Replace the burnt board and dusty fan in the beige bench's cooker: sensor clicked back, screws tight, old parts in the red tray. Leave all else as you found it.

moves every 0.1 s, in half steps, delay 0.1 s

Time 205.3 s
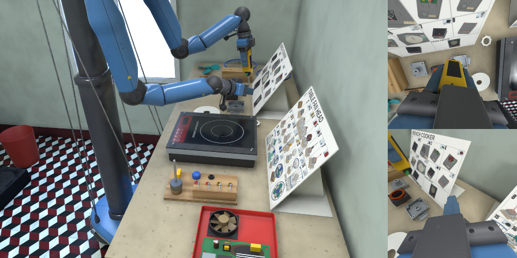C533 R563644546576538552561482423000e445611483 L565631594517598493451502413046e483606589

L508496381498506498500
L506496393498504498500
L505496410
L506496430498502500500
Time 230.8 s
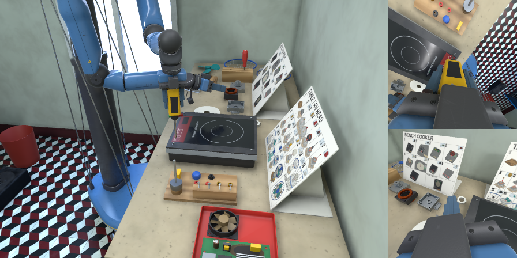C533 R533643553590536526535480409000e402612526 L481627483499600500402499482046e459583559

hold
hold
hold
L492504501
L484510503
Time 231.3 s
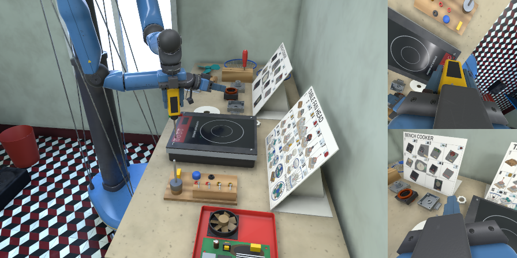C533 R533643553590536526535480409000e402612526 L480627483499600500402499482046e459583559

L484512503
L488512502
L494512503
L498512502
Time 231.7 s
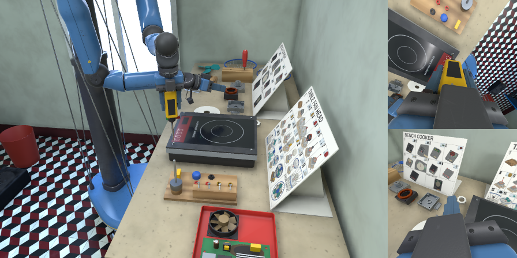C533 R533643553590536526535480409000e402612526 L478629483499600500402499482046e457585560

L500508500
L500506500
L500508500
L498510500
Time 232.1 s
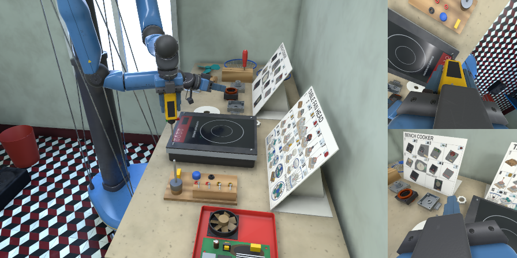C533 R533643553590536526535480409000e402612526 L477631484499600500402499482046e457585560

L498508500
hold
L498506502
L498508502
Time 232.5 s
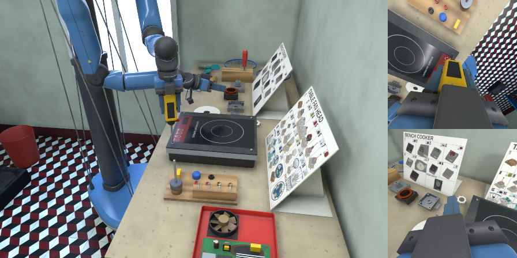C533 R533643553590536526535480409000e402612526 L477632483499600500402499482046e457585560

L500512502
L500516502
L500520502
L500524502
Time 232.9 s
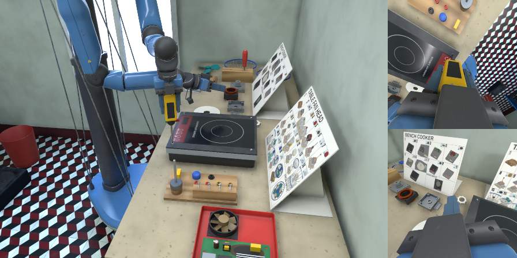C533 R533643553590536526535480409000e402612526 L477632483499600499402499482046e457585560

L500524502
hold
L500524502
hold
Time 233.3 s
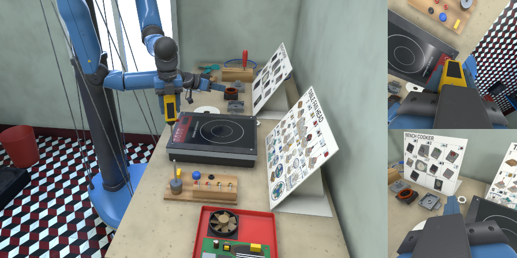C533 R533643554590536526535480409000e402612526 L477632483500600500402500482046e457585560

hold
hold
hold
hold
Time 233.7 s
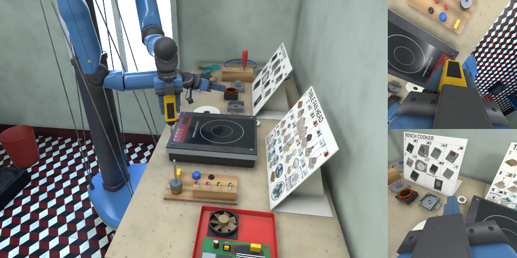C533 R533643554590536526535480409000e402612526 L477633483500600500402500482046e457585560

hold
hold
hold
hold
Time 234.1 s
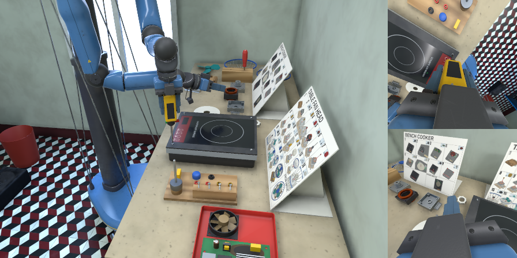C533 R533643553590536526535480409000e402612526 L477633483500600500402500482046e457585560

L500522502
hold
hold
hold
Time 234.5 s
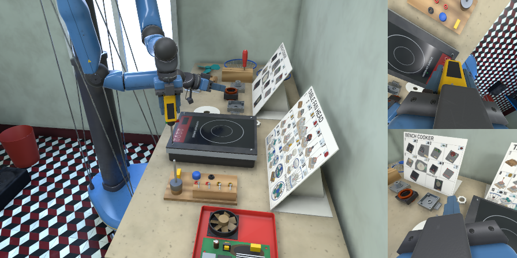C533 R533643553590536526535480409000e402612526 L477633483500600500402500482046e457585560

L500522502
L500520502500502500500
hold
hold
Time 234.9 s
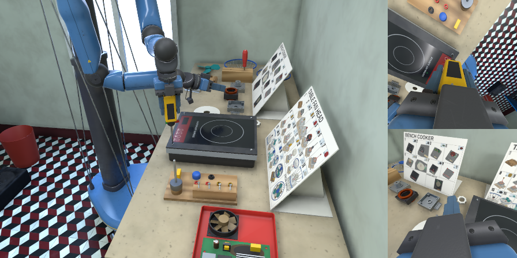C533 R533643553590536526535480409000e402612526 L477633483500600500402500481046e457585560

L500522502
hold
hold
L503514504500502500500
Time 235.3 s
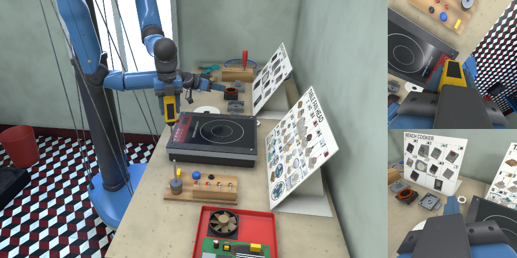C533 R533643554590536526535480409000e402612526 L477633483500600500402500480046e457585560

L503506504500498500500
L502498502500496500500
L500490502500496500500
L500472502
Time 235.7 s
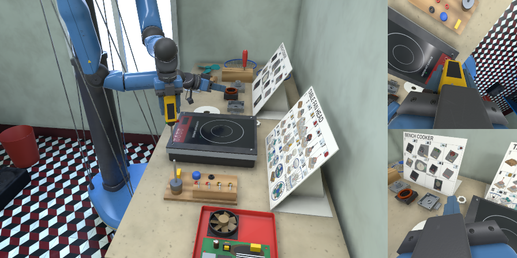C533 R533643553590536526535480409000e402612526 L477633483500600499402499478046e457586560

L502456502502498500500
L517460507502492500500
L537472514500486500500
L567482523500474500500
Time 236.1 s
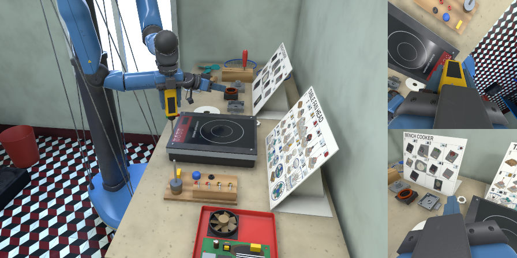C533 R533643553590536526535480409000e402612526 L479627484500600500403500475046e458584559

L591488533500462500500
L599490536500458500500
L591490535500462500500
L572492528500470498500
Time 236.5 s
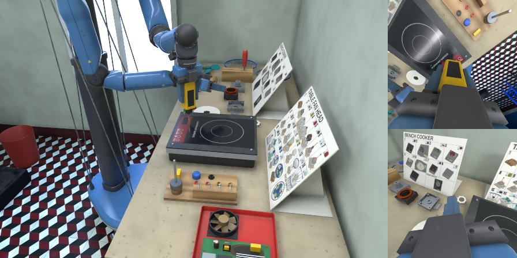C533 R533643553590536527535480409000e402612526 L497624491499600500413499451046e466584562

L548494518500478498500
L522496508
L505496503500496500500
hold
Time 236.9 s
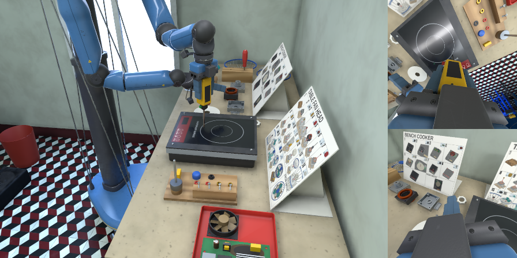C533 R533643553590536526535480409000e402612526 L508623495500600500422500437046e472583564

hold
L500498500
B494504500
B485509500
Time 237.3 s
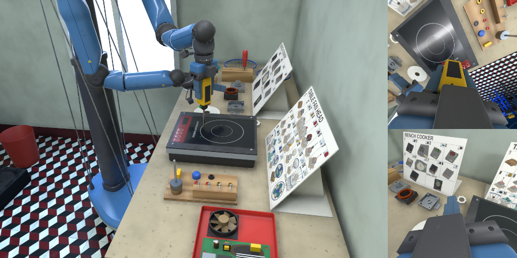C533 R533643553590536527535480409000e402612526 L508623495500600500423500436046e472584564

B474515501
B466520501
B459525501
B454527501
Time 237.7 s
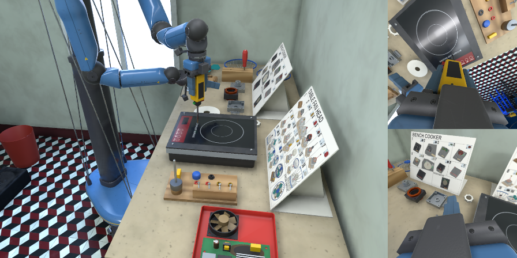C533 R525643565589536527535480409000e396612536 L501623507500600500423500436046e465583574

B453527501
B454527501
B458525501
B464521501
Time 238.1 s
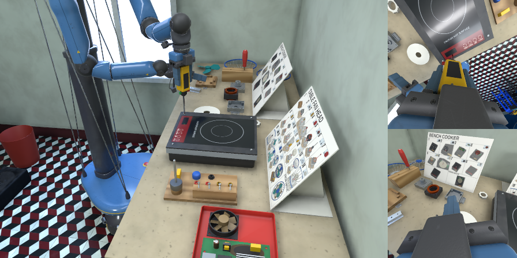C533 R511643586589536527536480409000e382612555 L486623528500600499423500436046e451583594

B472517501
B481512501
B491506500
hold
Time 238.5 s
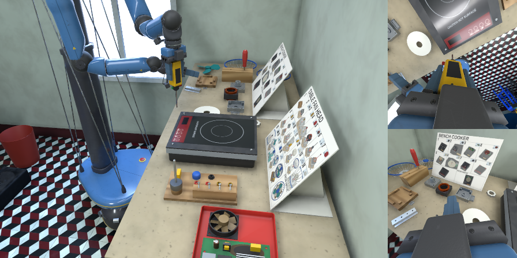C533 R504642598589536527536479409000e374612568 L479622540500600499423500436046e443584607

hold
hold
hold
hold
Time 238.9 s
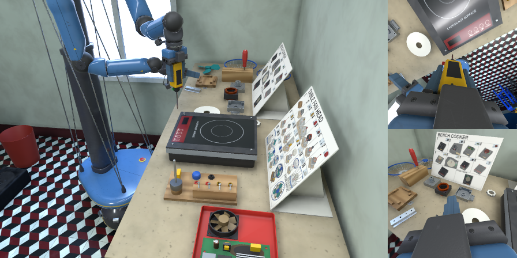C533 R505643596589536527536480409000e373612568 L480623538500600500423500436046e443583607

hold
hold
hold
hold
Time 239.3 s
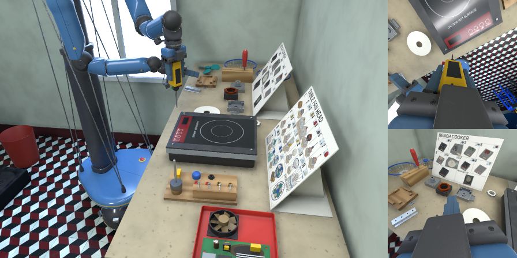C533 R504643597589536527536480409000e373612568 L479623539500600499423500436046e443583607

L517508505500494500500
L531514513500486500500
L529516513500486500500
L522512510500490500500
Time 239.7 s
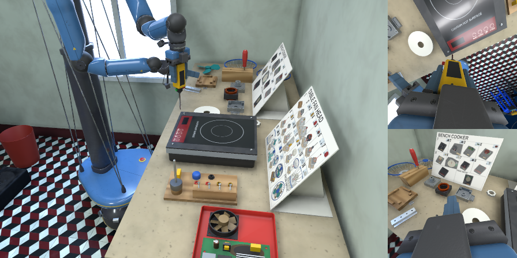C533 R504643596589536527536480409000e373612568 L484626540500600500428500431046e444583608

L511506506
hold
hold
hold
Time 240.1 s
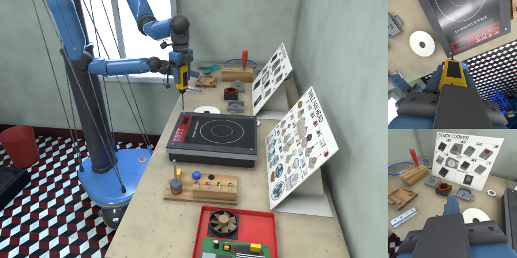C533 R504643597589536527536480409000e373612568 L486627541500600500430500429046e446583608

hold
hold
hold
L503502506
